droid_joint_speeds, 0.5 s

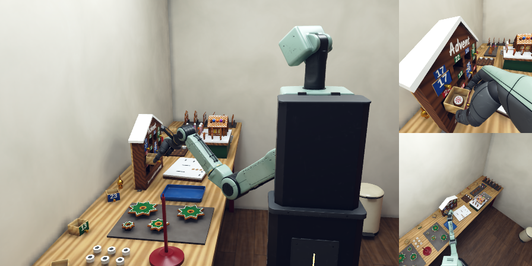R joints -55 44 83 -4 -74 60, 529 676 1012, -9 65 -75, 99 14 0, 33, tips 18 20 148, 20 91 150, 8 54 76, -13 52 67. Torso joints 545. Base. Camera -1072 160 1611, 95 17 -28, 17 -98 -2

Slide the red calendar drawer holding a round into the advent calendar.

[-0.15, 0.17, -0.23, -0.33, -0.10, 0.23, 0.84, 0.000, 0.000, 0.000, 0.000, 0.000, 0.000, 0.000, 0.000, 0.000, 0.000, 0.000, 0.000, 0.000, 0.000, 0.000, 0.000]
